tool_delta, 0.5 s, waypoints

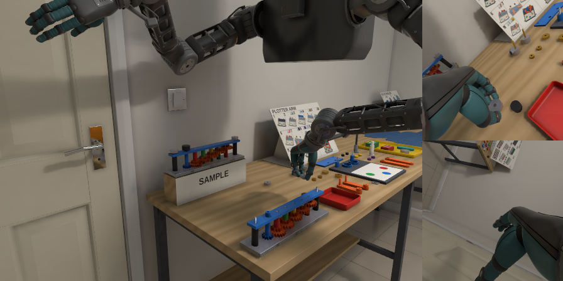R -322 -84 663, -87 44 21, -16 15 -98, 96, tips 15 -12 123, 21 106 124, 4 106 125, -13 107 122. L 310 351 948, 0 100 0, 35 0 -94, 21, tips 15 -30 124, 24 -66 125, 6 -64 125, -10 -43 56. Base. Camera 451, 0 23 97, 100 2 0

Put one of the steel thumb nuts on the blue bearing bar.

R500500500500500500500 L483580462500500500485t502492498i498506498m500502499r500500500 B500500500
